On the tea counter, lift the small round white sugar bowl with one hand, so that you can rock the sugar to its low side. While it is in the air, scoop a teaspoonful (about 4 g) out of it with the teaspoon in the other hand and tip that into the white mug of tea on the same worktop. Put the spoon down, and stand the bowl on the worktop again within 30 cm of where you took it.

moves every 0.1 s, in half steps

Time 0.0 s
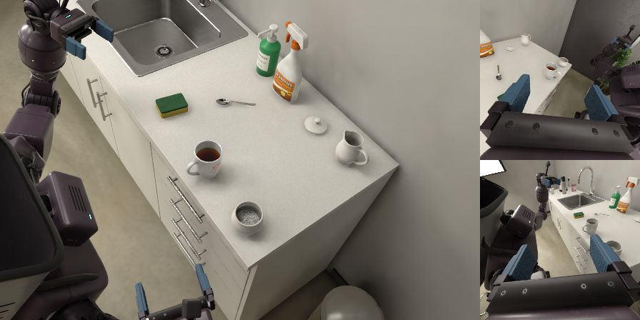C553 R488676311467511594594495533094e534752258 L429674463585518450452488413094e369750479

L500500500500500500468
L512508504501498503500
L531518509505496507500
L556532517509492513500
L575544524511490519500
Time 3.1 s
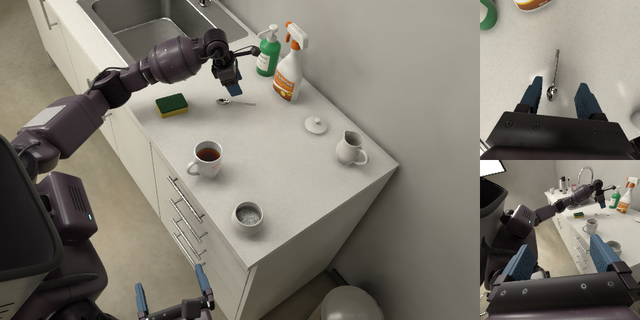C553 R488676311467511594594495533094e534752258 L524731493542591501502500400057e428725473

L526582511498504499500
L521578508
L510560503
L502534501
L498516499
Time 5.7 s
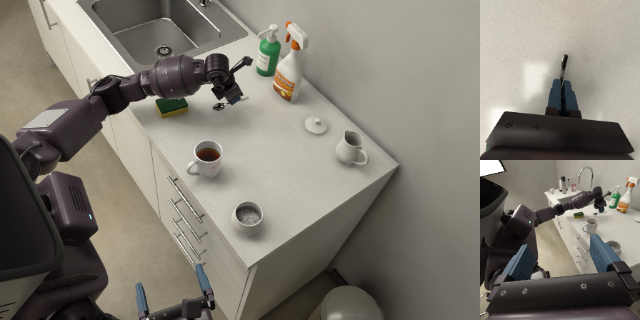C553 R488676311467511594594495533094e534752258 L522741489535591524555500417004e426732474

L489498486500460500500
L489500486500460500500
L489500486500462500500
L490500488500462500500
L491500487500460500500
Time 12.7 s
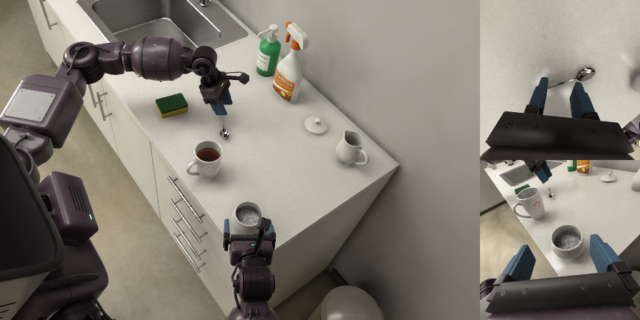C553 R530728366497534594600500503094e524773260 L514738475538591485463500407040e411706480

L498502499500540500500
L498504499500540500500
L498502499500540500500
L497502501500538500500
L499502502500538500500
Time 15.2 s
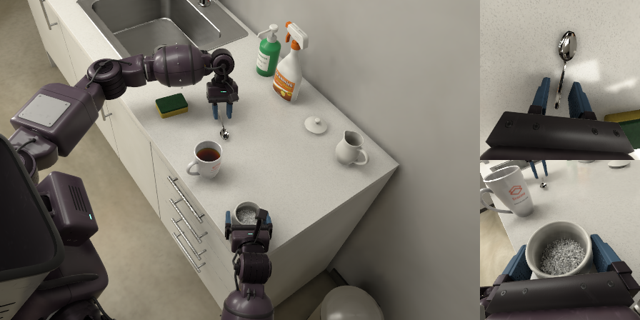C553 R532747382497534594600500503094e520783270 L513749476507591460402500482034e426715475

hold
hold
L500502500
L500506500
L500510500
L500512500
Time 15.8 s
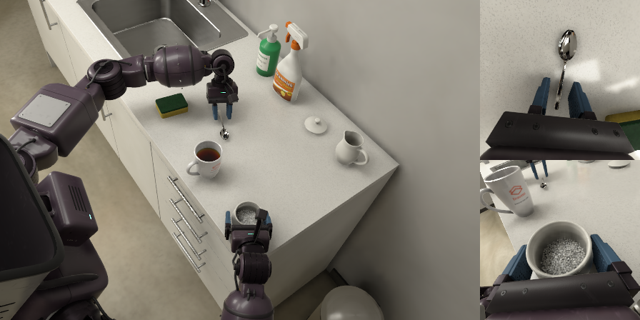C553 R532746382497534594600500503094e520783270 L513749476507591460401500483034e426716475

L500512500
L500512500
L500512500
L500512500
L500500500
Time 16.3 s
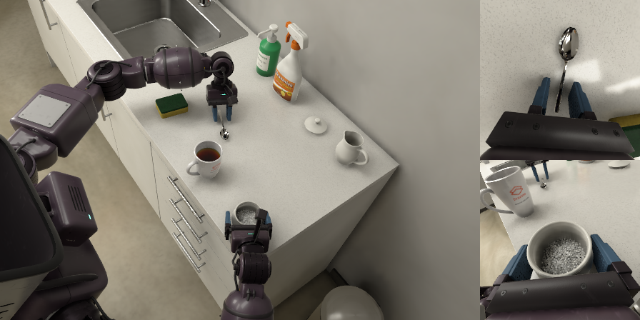C553 R532746382497534594600500503094e520783270 L513751476507591460401500483034e426717475

hold
hold
hold
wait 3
R500500500500500500460 L500500500500500500466
R500500500500500500460
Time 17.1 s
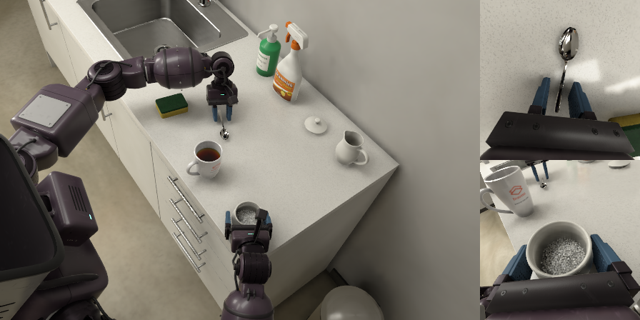C553 R532746382497534594600500503094e520783270 L513751476507591460401500483034e426717475

R500500500500500500460
hold
R500500500500500500460
R500500500500500500490
R500500500500500500490
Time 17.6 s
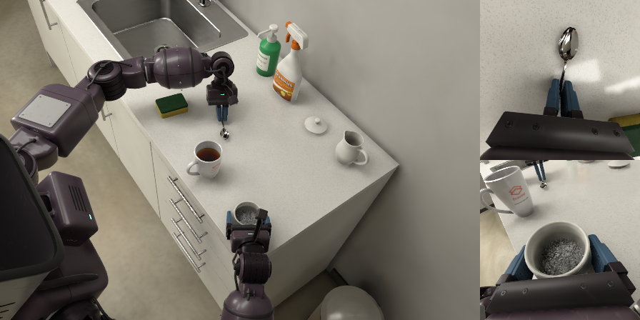C553 R532746382497534594600500503088e520783270 L513751476507591460401500483007e426717475

R500500500500500500490
L500498500
L500488500
L500474500
L500456500
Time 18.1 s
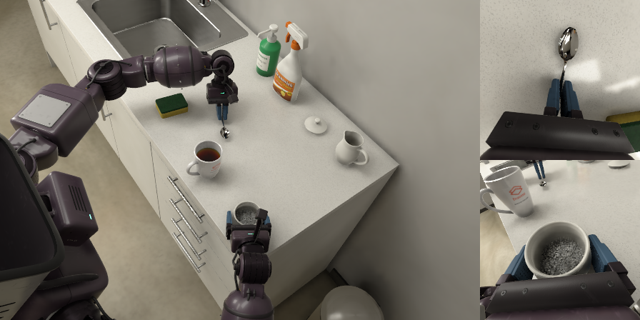C553 R532746382497534594600500503088e520783270 L513750476507591460401500483007e426715475

L501446498
L500460500
hold
hold
hold
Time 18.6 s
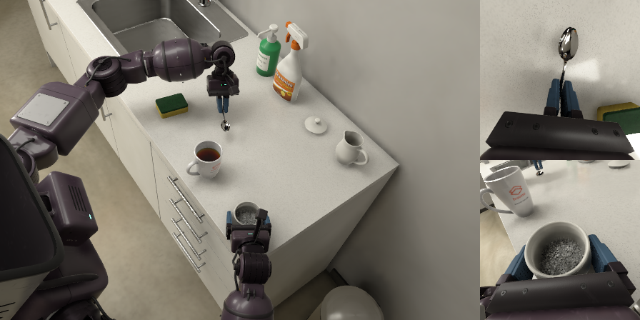C553 R532746382497534594600500503088e520783270 L513741476507591460401500483007e427712474

R500478500
R500456500
R502434505498498495500
R505432509496496489500 L498496499500498500500
R508454520495494479500 L500478496500496500500
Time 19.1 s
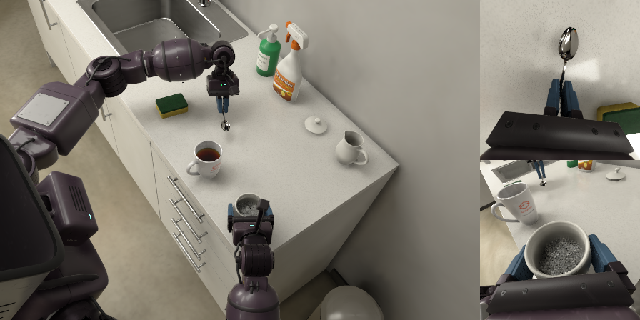C553 R533735383497536593600496505088e527776274 L513741476507591460402500482007e427712474

R511484528494490472500 L498458490502494501500
R514502531492488467500 L495456473503482499500
R514506529493488465500 L493466456504470500500
R514502531493488465500 L489478446504462502500
R515496532495488464500 L489478441502462501500
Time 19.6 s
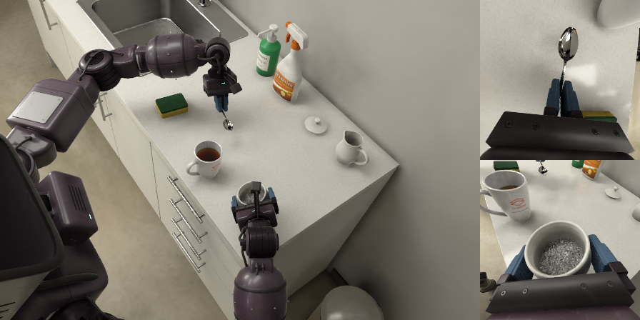C553 R536734391499542591594469515088e533768280 L512732468514593465407500464007e421708476

R515486534499488466500 L489478441502462501500
R513480533502488465500 L489474441502462501500e472474506
R515472534504488464500 L489470441504460502500
R513466533506488465500 L487468440504460502500
R515462534508490466500 L486464442504462502500
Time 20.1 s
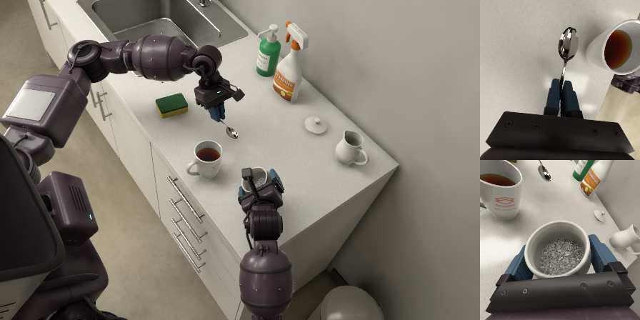C553 R540728400503541591577441524088e537762288 L509725452523594474425500434007e415701478

R515464534508490466500 L488464443501462503500
R515462534511488465500 L489460441501462503500
R513462533511488465500 L489460441501460503500
R513460533514488467500 L490460439503460504500
R513460533516488468500 L490462439503462504500
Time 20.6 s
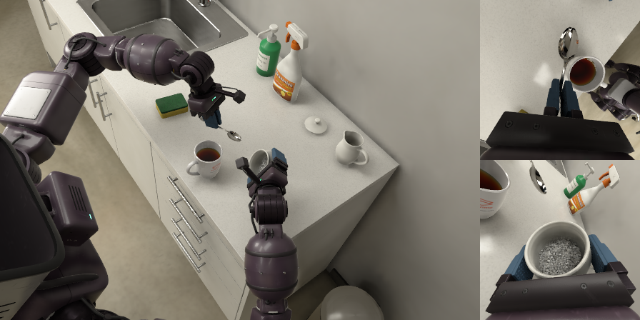C553 R543720408505532594555420525088e539757295 L506717438528595483449500414007e416694476

R515462534519488469500 L490462439503462504500
R512460535520488472500 L489462441501462503500e517458479
R510462534522490473500 L487460440501462503500
R510462529521490475500 L489460441501462503500
R509472522517492479500 L499464444501462503500
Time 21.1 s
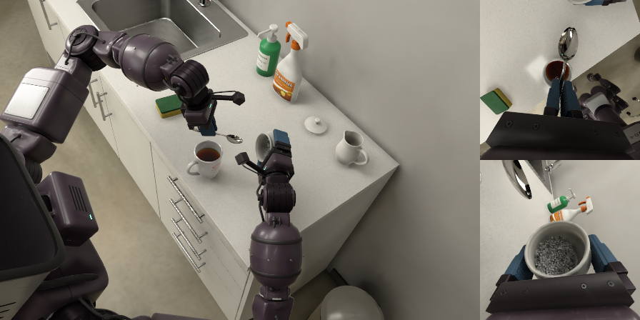C553 R546710417501514599530405513088e540755302 L503707423529596495481500402007e421683470

R507480517512494486500 L512470448500464504500
R503490508 L536486464501476503500
R501494503 L554500484500488500500
R500500500500500500500 L563510500500494500500
L561512503
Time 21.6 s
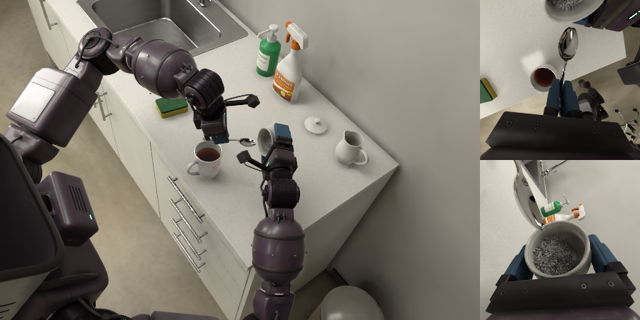C553 R547706420498508600521403508088e540755304 L513703414527596501504500400007e433680462

L553510501
L543508503
L524506505
hold
L500498500
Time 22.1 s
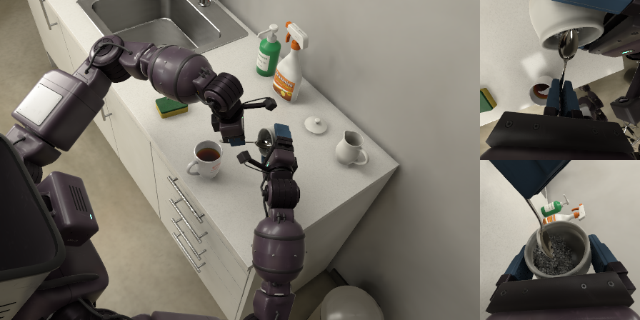C553 R548706420498508600521403508088e540755304 L522705415527596502504501400007e439682458

hold
hold
hold
L500496500498500508500
L500490500498500517500
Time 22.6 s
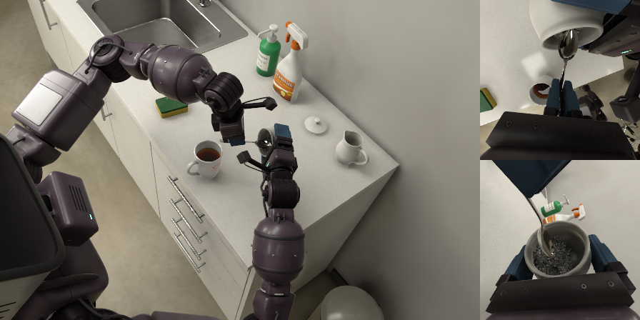C553 R548706420498508600521403508088e540755304 L522705414526596502504500400007e439681458

L502486501498500526500
L504484502500500531500
L505482503499500533500
L506482501499500533500
L506484501499500533500
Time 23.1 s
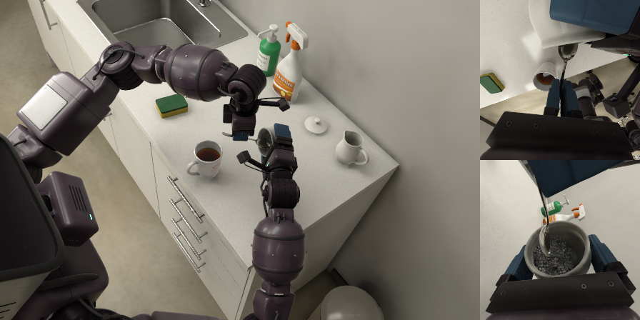C553 R547706420498508600521403508088e540755304 L523700415498600500504500400007e448679448

L508486502500500531500
L511492501499500524500e529490454
L512500499500500518500e522488460
L512504499500500513500e519486462
L513506500501500512500e516486463
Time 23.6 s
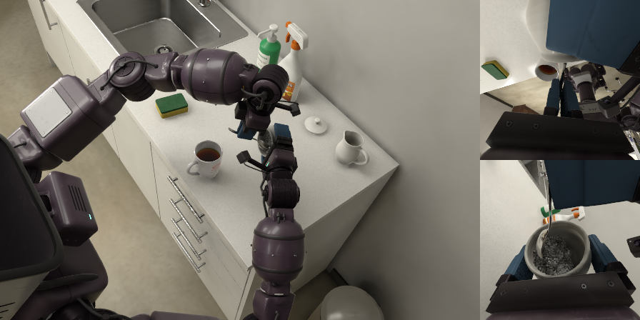C553 R547706420498508600521403508088e539755304 L525699415479598499504500400007e455677437

L514508503500500500500e506488483
L513514502501500489500
L508514506500500482500
R498496499 L505514503501500480500
L503514504500500478500
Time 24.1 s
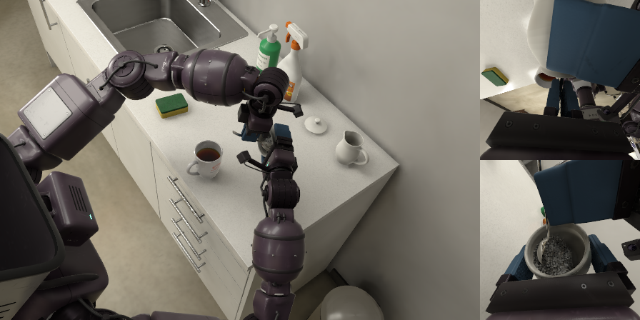C553 R547706420498508600521403508088e540755304 L528702416485599499504500400007e454675438

L501516503500500478500
L498514504501500476500
L499514502501500476500
L499512502499500475500
L501510503498500477500
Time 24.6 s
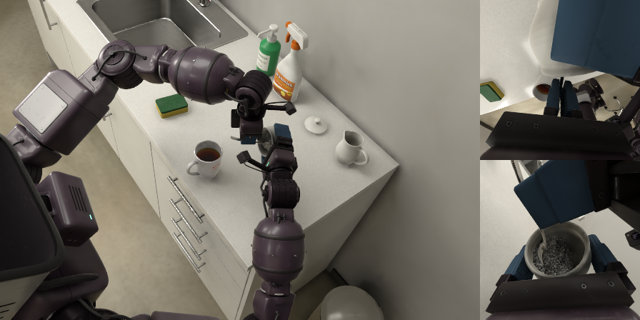C553 R547706420498508600521403508088e540755304 L528705416504600500504500400007e447676447

L501508503500500478500
L500508500501500476500
L500508500501500476500
L500506500501500476500
L502506501501500476500
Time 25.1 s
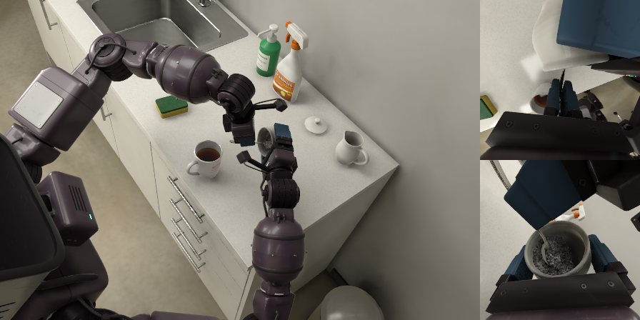C553 R547706420498508600521403508088e540755304 L529708417528596500504499400007e440677454

L500508500501500476500
L499508502498500477500e474500521
L497504501500502478500e474502521
L485490499
L470482497
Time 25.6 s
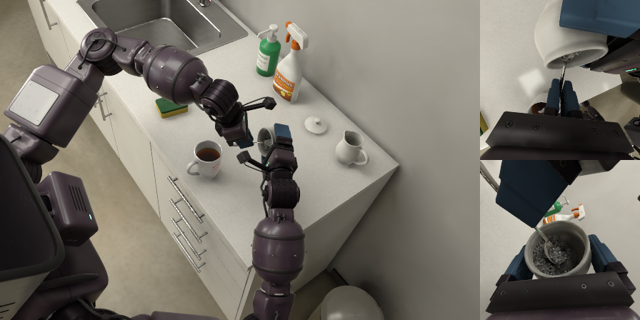C553 R547706420498508600521403508088e540755304 L528709417545589501503499400007e433677460

L466478497499498502500
L466484497
L479492498500500504500
hold
hold
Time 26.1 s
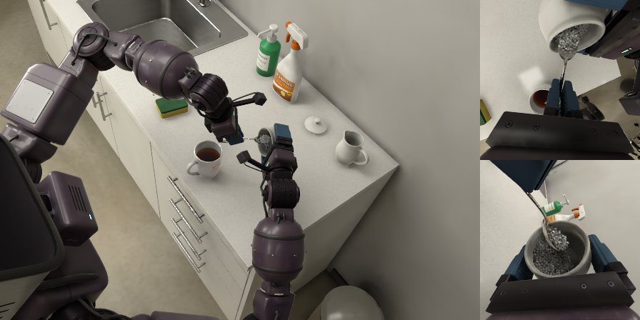C553 R547706420498508600521403508088e540755304 L521706416543590501504499400007e429675462

hold
hold
hold
L487494500
L470488501
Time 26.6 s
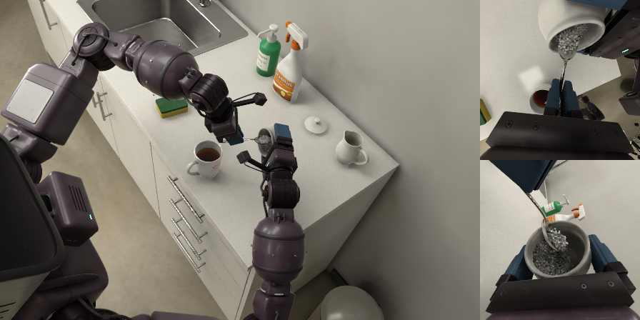C553 R548706420498508600521403508088e540755304 L521705416543590501504499400007e429675462

L454478502
L446478500e462504523
R497502492496502504500 L438486499500494500500e461508525
R495506487490506511500 L431502500500488500500e455504524
R492506476486508520500 L428526498499480502500e456502521
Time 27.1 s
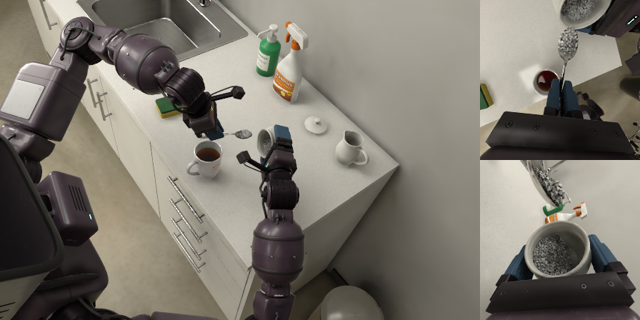C553 R547707418500511599525404511088e540754303 L506702416543590503508499400007e419675467

R488504470481510524500 L429548494501474503500e463502517
R487512467480512528500 L433562496500472504500e470508516
R489510468480512528500 L439560501498474504500e470510516
R485508466481512529500 L447548503498476504500e473506514
R486502464483512530500 L456538503499480502500
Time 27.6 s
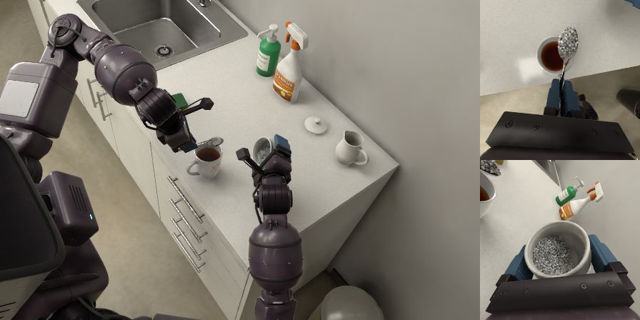C553 R544709410505528596549416522088e541751298 L490716416539591512530499405007e410677471

R489506463487510531500 L469530500499486502500
R487506467489510532500 L479522501499490502500
R485504468490512533500 L488510501
R485498466492512534500
R485500466492510534500e497506487
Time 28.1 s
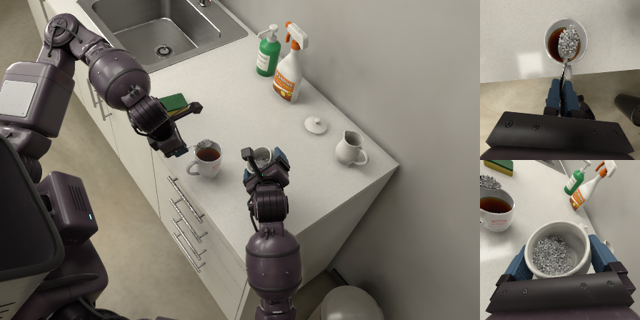C553 R540710401504539592574437524088e542750293 L484720416538592514538499407007e408678472

R485504466494510535500
R485512466496512536500
R485520466498512535500
R485534466501512534500
R485548468503510535500
